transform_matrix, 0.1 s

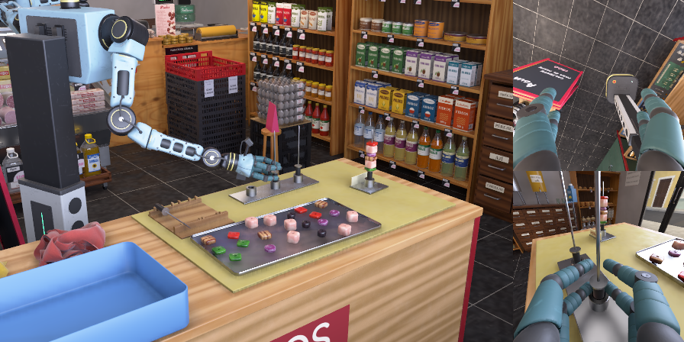R 260 -666 74, 60 -76 -26, -79 -62 0, 12, tips 19 -14 131, 19 14 131, -19 14 131, -19 -14 131. L 419 342 382, 0 0 -100, 0 -100 0, 112, tips 19 66 131, 19 -66 131, -19 -66 131, -19 66 131. Base. Camera -1354 -1589 751, 80 49 -34, 53 -85 0
right matrix: 0.156 -0.786 0.598 0.260 -0.202 -0.618 -0.760 -0.666 0.967 -0.002 -0.255 0.074; gripper: 0.012; thumb: 0.019 -0.014 0.131; index: 0.019 0.014 0.131; middle: -0.019 0.014 0.131; ring: -0.019 -0.014 0.131
left matrix: 1.000 0.000 -0.002 0.419 0.000 -1.000 -0.001 0.342 -0.002 0.001 -1.000 0.382; gripper: 0.112; thumb: 0.019 0.066 0.131; index: 0.019 -0.066 0.131; middle: -0.019 -0.066 0.131; ring: -0.019 0.066 0.131
base: 0.000 0.000 0.000

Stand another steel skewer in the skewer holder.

right matrix: 0.158 -0.787 0.597 0.259 -0.205 -0.617 -0.760 -0.666 0.966 -0.003 -0.259 0.073; gripper: 0.016; thumb: 0.019 -0.017 0.131; index: 0.019 0.017 0.131; middle: -0.019 0.010 0.129; ring: -0.019 -0.011 0.129
left matrix: 1.000 -0.001 -0.001 0.419 -0.001 -1.000 -0.001 0.342 -0.001 0.001 -1.000 0.382
